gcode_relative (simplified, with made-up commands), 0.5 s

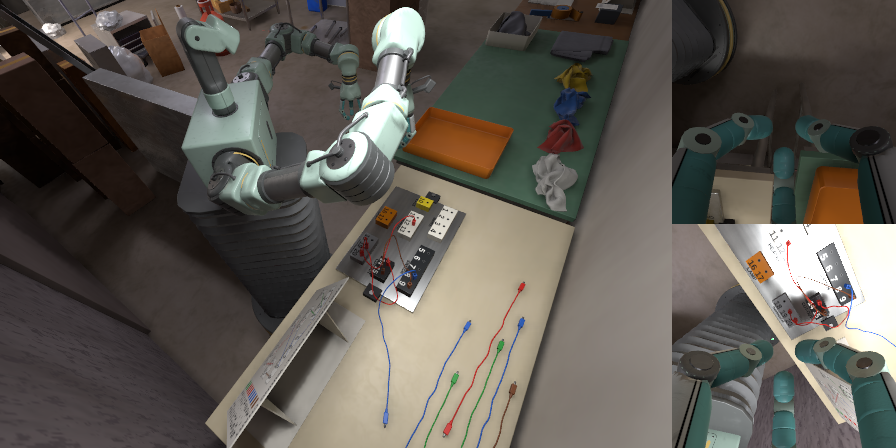R 435 -134 458, 0 1 -100, -19 -98 -1, 22, tips 0 -19 147, 17 10 146, -17 9 146. L 389 426 167, -1 -4 -100, 9 100 -4, 23, tips 0 20 147, 17 -10 146, -17 -10 146. Base. Camera 292 -728 947, -3 60 -80, 99 -9 -10

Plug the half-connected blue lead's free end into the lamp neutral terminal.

T1 G91 G1 X-2.4 Y-17.6 Z-13.3 A1.6 B-0.7 C-20.6 S22.4
T2 G91 G1 X0.0 Y0.0 Z0.0 A0.0 B0.0 C0.0 S23.0
